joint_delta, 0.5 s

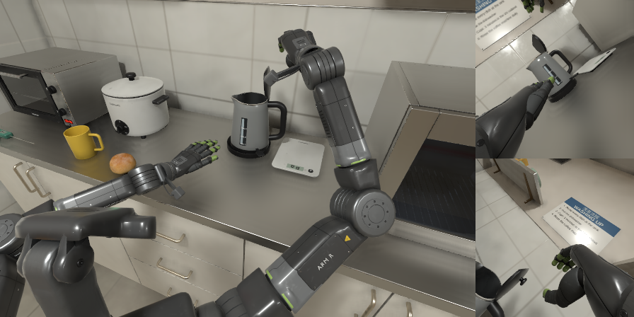R joints 4 115 66 74 75 -55 5, 554 -553 377, 73 -37 -57, 63 4 78, 50, tips 15 14 124, 21 79 125, 4 79 125, -13 80 122, -28 81 110. L joints 120 -1 -86 79 56 -29 44, 575 -285 27, 30 -53 -79, -36 71 -61, 28, tips 56 -104 74, 27 -141 100, 4 -153 102, -17 -145 97, -40 -123 85. Torso joints 85. Camera -59 -142 554, 74 -31 -59, -39 -92 1

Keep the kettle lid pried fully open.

R502501500498502498495500t500500500i500500500m500500499r500499500l500500500 L503499500499509500494501t499500500i500498497m500499500
